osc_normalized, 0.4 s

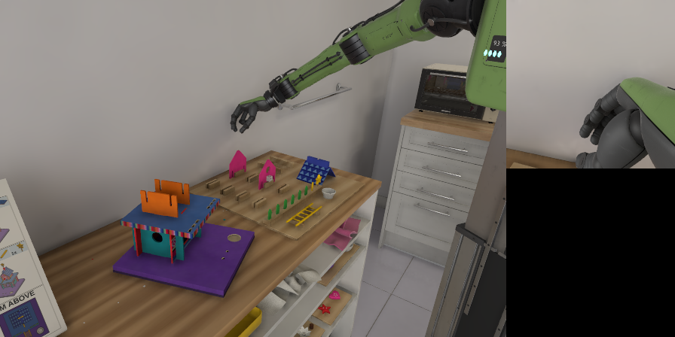R 299 -745 1066, 55 26 -79, 47 -88 3, 18, tips 15 31 124, 24 63 125, 7 63 125, -10 40 66. Base. Camera 728 404 1439, -36 -85 -39, -92 38 3

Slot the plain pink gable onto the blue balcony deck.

[0.003, -0.001, -0.269, 0.000, 0.000, 0.000, 0.64, 0.000, 0.000, 0.000, 0.000, 0.000, 0.000, 0.000, 0.000, 0.000, 0.000, 0.000, 0.000, 0.000, 0.000, 0.000]
